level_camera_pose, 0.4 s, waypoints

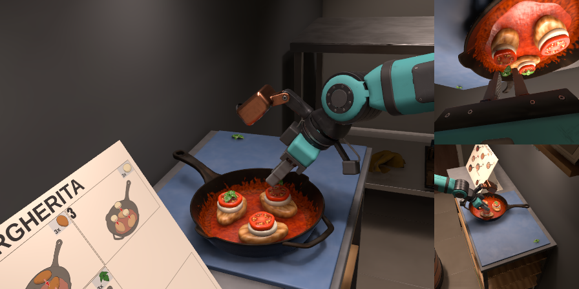R 81 425 707, -55 79 28, -45 0 -90, 24. Camera 518, -4 44 90, 100 8 0
R520606427445579528455500410024

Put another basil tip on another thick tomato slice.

R521609426445579528455500411019
